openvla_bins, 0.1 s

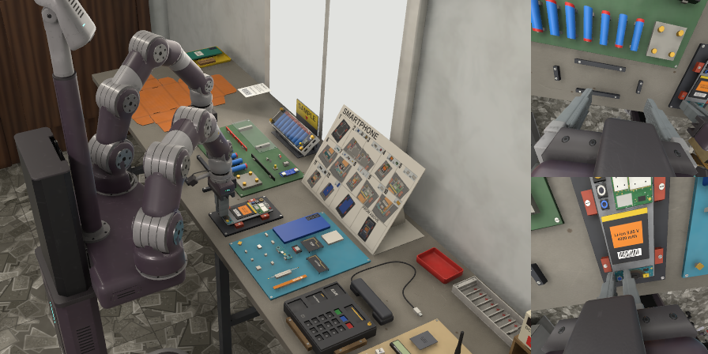R -136 103 2156, 0 82 58, 47 51 -72, 16. L -203 -109 2274, 0 82 57, 46 51 -72, 94. Base. Camera 1354, 0 -82 -58

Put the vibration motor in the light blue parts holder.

127 128 128 128 128 128 0 128 128 128 128 128 128 255 128 128 128
